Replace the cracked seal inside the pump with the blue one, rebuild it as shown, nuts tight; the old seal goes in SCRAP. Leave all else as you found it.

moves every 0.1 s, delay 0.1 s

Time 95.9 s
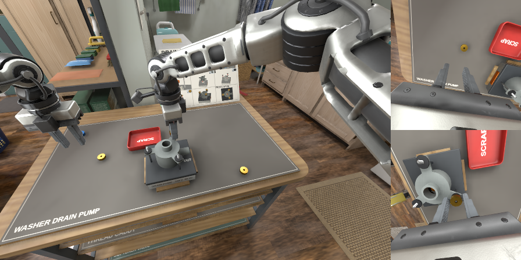C542 R479584343500600500478500598033e540506312 L407581327500600500597500525033e379522260

hold
hold
R500500500500500500467
hold
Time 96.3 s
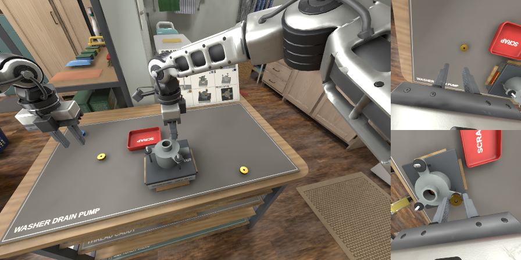C542 R479584343500600500480500598024e540506312 L407581327500600500597500525033e379522260

hold
hold
R500500499500488500500
R500500499500467500500
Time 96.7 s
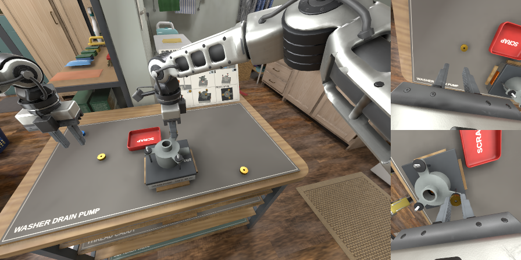C542 R479584343500600500473500596023e540506312 L407581327500600500597500525033e379522260

R500500499500452500500
R500500499500448500500
R500500499500447500500
R500500499500447500500e502505502
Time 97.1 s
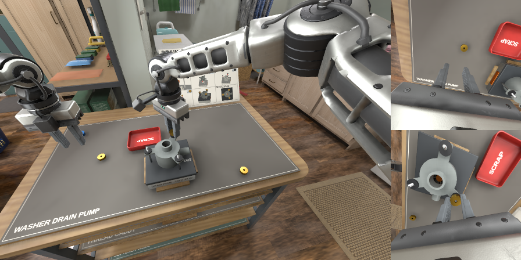C542 R479584343500600500415500553023e542509313 L407581327500600500597500525033e379522260

R500500499500447500500
R500500499500447500500
R500500499500447499500
R500500499500446499500
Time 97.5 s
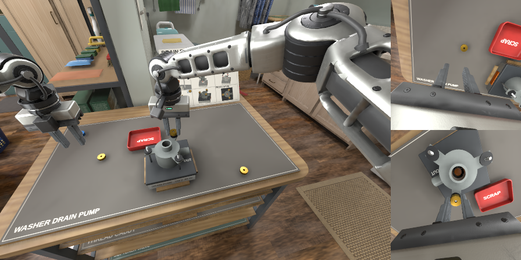C543 R479584343500600500403500477023e543512314 L407581327500600500597500525033e379522260

R500500499500446500500
R500500499500447500500
R500500499500447500500
R500500499500447500500
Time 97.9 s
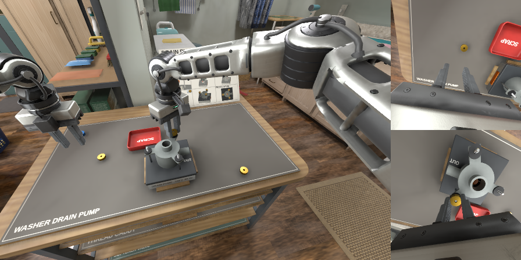C542 R479584343500600500449500414023e544515315 L407581327500600500597500525033e379522260

R500500499500447500500e500503501
R500500499500447500500
R500500499500447500500
R500500499500447500500
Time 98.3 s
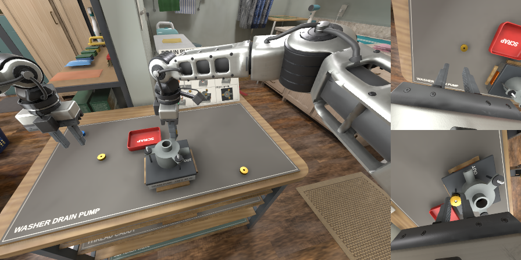C542 R479584343500600500525500403023e545517315 L407581327500600500597500525033e379522260

R500500499500447500500
R500500499500447500500
R500500499500447500500
R500499500500447500500
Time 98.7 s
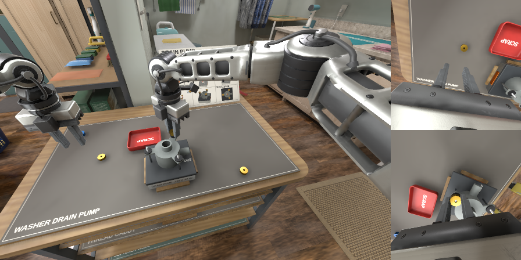C542 R479584343500600500587500450023e545519315 L407581327500600500597500525033e379522260

R500499500500447500500
R500498499500448500500e500499500
R500498499500448500500
R500498500500447500500
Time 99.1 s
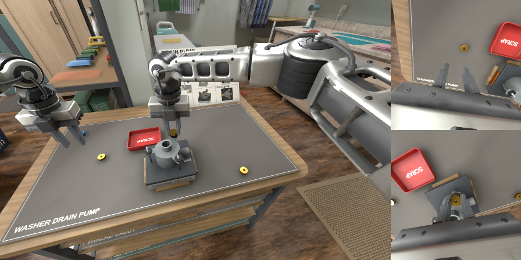C542 R479584343500600500597500526023e545520315 L407581327500600500597500525033e379522260

R500499500500459500500
R500499500500480500500
hold
hold
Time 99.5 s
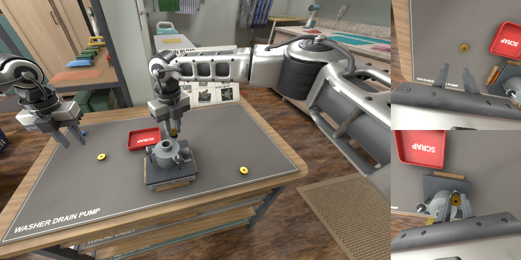C542 R479584343500600500580500560023e546521316 L407581327500600500597500525033e379522260

R500494500 L505499500
R500488500 L513499499
R504483500 L525499499
R510482500500502500500 L536499499
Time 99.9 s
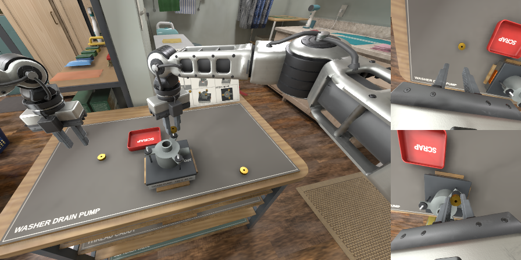C542 R480579343500600500580500560023e546519315 L413581327500600500597500525033e380522262

R523488499500505500500 L546498499
R537495498500507500500 L552497499
R548501498500509500500 L555498498e522494525
R553504498500510500500 L556498498
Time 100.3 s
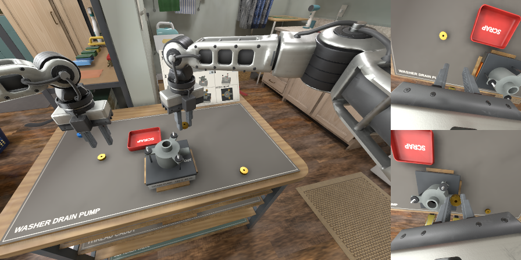C542 R494576342500600501586500551023e561516315 L435580326500600500597500525033e388520271

R555507497499510500500e550499489 L553497499
R555510497499510500500 L550498499
R553516498500510499500 L540499499
R551522498500510499500 L530499499
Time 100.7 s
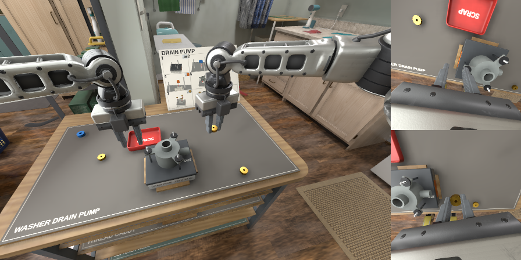C542 R518581341500600500593500538023e582518309 L456579326500600500597500525033e399519281

R546530498500509500500 L518499499
R540536498500507500500 L510499500
R530542498499505499500 L504500500
R519544499500504500500
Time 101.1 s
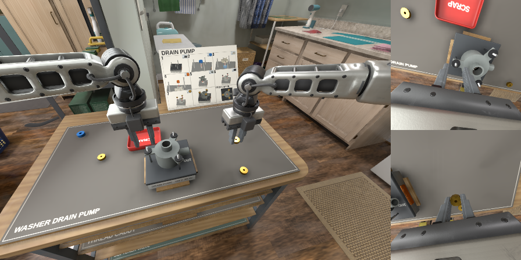C542 R535596340500600500596500527023e595525303 L461578325500600500597500525033e402518284

R510538500e503512498
R504528500500501500500
R501518500
R500510500
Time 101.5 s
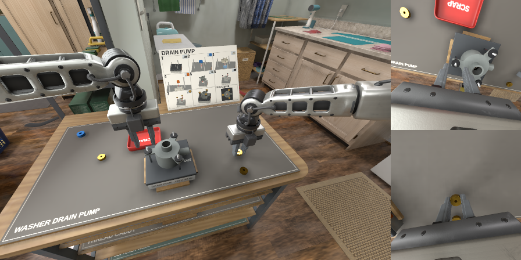C542 R538609340500600500597500525023e595530303 L461579325500600500597500525033e402519284

R500503500
hold
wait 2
R500501500500500500513 L500504500
L500510500
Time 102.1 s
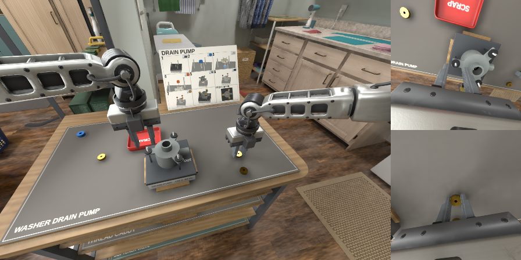C542 R538610340500600500597500525032e595530303 L461579325500600500597500525033e402519284

L500516500
R500499500 L500518500
R500494500 L500514500
R500487500 L500508501
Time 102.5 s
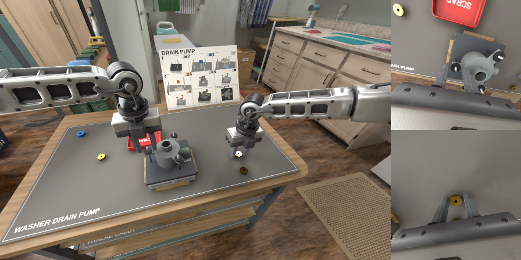C542 R538609340500600500597500525036e595530303 L461586325500600500597500525033e402522284

R500475500
R500464500 L500501500500500500486
R501456500
R502453500
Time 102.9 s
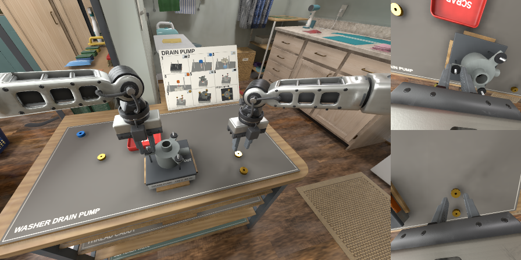C542 R538595340500600500597500525036e597524301 L461587326500600500597500525023e402523284

R503459501
R504470501500500500497 L500499500500500500495
R504483501500500500497e502491497 L500495500
R504492501 L500490500
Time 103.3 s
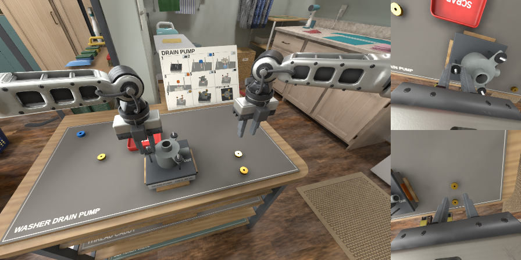C542 R540581340500600500597500525033e599519299 L461586326500600500597500525023e402522284

R503497501 L500485500
L500483500
L500486500
L500492500
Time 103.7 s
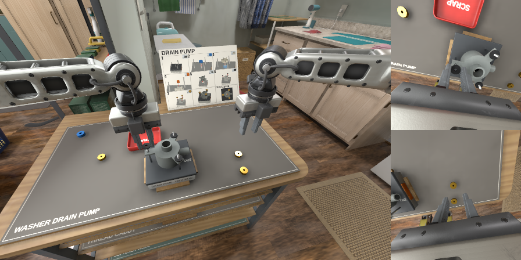C542 R541581341500600500597500525033e599519299 L461579325500600500597500525023e402519284

L500496500
hold
L500500500
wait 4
R500501501
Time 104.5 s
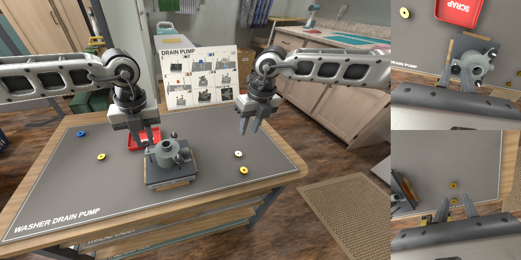C542 R541581341500600500597500525033e599519299 L461578326500600500597500525023e402519284

hold
hold
hold
R495500498 L496500499
R489499495 L490500497
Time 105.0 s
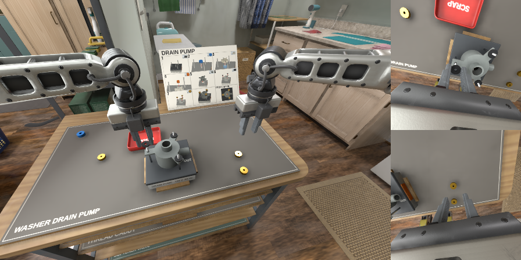C542 R540581341500600500597500525033e599519299 L461579325500600500597500525023e402519283

R480499492 L480501495
R471499488 L472503493
R461498484 L464507490e475499479
R455498482 L458511489e473501475
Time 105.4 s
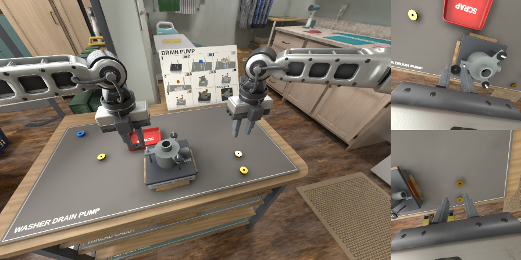C542 R530581337500600500597500525033e592518303 L451580323500600500597500525023e393519277

R453498481e467493518 L457517489e474509473
R452498481e463493517 L460525489
R452498481e462493515 L466533490
R453498481 L474539492
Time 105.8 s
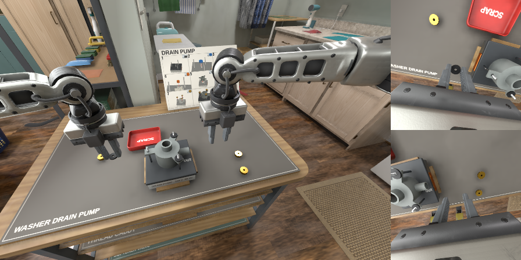C542 R510580328500600500597500525033e577515311 L434588318500600500597500525023e383524266

R455498482 L483540495
R459499483 L490538498
R468499487 L495530499
R477499491 L499521500
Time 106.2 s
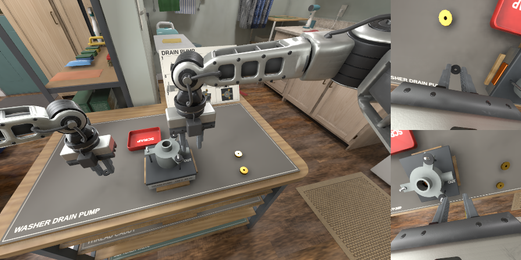C542 R491579321500600500597500525033e561514314 L427605316500600500597500525023e381531264

R486499494 L500513500
R492499497 L501508500
R496499499
R499500500
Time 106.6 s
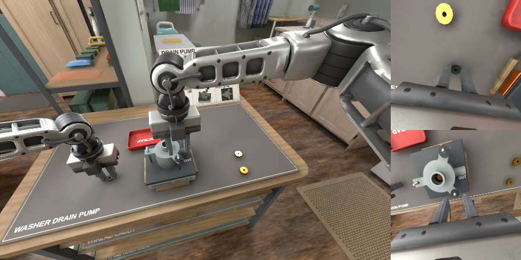C542 R485579318500600500597500525033e557514315 L427610316500600500597500525023e382533264

hold
hold
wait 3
R500505500 L499500500500500500511
R500510500
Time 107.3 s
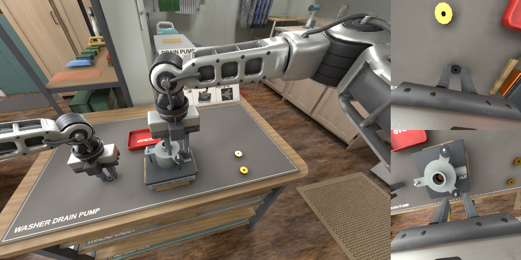C542 R485579318500600500597500525033e557515315 L427610316500600500597500525023e382533264

R500515500
R500518500 L500499500
R500515500 L501495500
R500508500 L500489500
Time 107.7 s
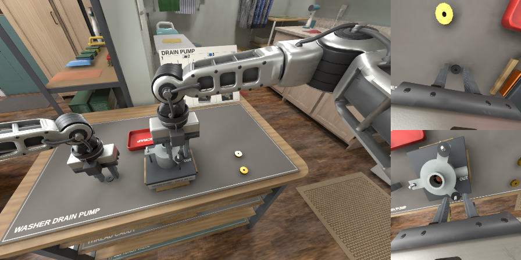C542 R485585318500600500597500525033e556518315 L427610316500600500597500525034e381532264

L499478500
R500501500500500500486 L498467500
L494458498
L489454496e494479489
